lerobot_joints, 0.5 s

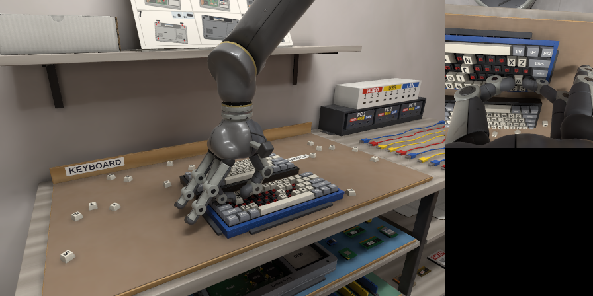R joints 38 29 35 117 -38 48 -68, 525 -72 44, -1 0 -100, 39 92 0, 12, tips 0 -19 158, 30 117 164, 0 16 160, -30 117 164. Torso joints 686. Base. Camera 203 349 352, 61 -71 -35, -76 -65 -2
{"j1.pos": 38.2, "j2.pos": 29.3, "j3.pos": 34.8, "j4.pos": 117.0, "j5.pos": -37.6, "j6.pos": 48.3, "j7.pos": -67.6, "grip.pos": 8, "thumb_x.pos": 0.0, "thumb_y.pos": -19.2, "thumb_z.pos": 158.1, "index_x.pos": 30.3, "index_y.pos": 116.7, "index_z.pos": 164.0, "middle_x.pos": 0.0, "middle_y.pos": 15.6, "middle_z.pos": 160.4, "ring_x.pos": -30.3, "ring_y.pos": 116.7, "ring_z.pos": 163.9, "t1.pos": 686.1, "forward.pos": 0.0, "left.pos": 0.0, "turn_left.pos": 0.0}

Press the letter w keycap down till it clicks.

{"j1.pos": 38.7, "j2.pos": 28.4, "j3.pos": 35.3, "j4.pos": 116.8, "j5.pos": -37.1, "j6.pos": 49.5, "j7.pos": -68.7, "grip.pos": 28, "thumb_x.pos": 0.0, "thumb_y.pos": -33.8, "thumb_z.pos": 158.0, "index_x.pos": 30.3, "index_y.pos": 124.0, "index_z.pos": 157.1, "middle_x.pos": 0.0, "middle_y.pos": 32.1, "middle_z.pos": 160.4, "ring_x.pos": -30.3, "ring_y.pos": 124.0, "ring_z.pos": 157.1, "t1.pos": 686.1, "forward.pos": 0.0, "left.pos": 0.0, "turn_left.pos": 0.0}
